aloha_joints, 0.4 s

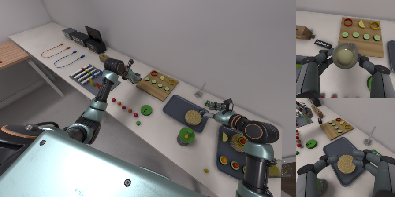R joints 0 12 125 41 -75 63, 524 -147 185, 62 53 -57, 65 -76 0, 29, tips 0 -24 130, 12 22 131, -12 22 131. L joints 20 19 101 26 -83 83, 633 302 156, 60 -13 -79, -21 -98 0, 48, tips 0 33 146, 12 -33 147, -12 -33 147. Torso joints 731. Base. Head 20 53. Camera 123 26 684, 56 21 -80, 34 -94 0
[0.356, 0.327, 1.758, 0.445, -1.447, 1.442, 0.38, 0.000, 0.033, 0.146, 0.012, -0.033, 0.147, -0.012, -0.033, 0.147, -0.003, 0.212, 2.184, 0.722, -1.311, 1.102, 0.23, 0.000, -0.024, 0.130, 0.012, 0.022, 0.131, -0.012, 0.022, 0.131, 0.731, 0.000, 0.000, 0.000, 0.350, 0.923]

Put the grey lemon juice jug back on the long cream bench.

[0.259, 0.239, 1.796, 0.203, -1.383, 1.648, 0.27, 0.000, 0.019, 0.143, 0.012, -0.022, 0.145, -0.012, -0.022, 0.145, -0.003, 0.212, 2.184, 0.722, -1.311, 1.102, 0.23, 0.000, -0.023, 0.130, 0.012, 0.023, 0.131, -0.012, 0.023, 0.131, 0.731, 0.000, 0.000, 0.000, 0.351, 0.923]
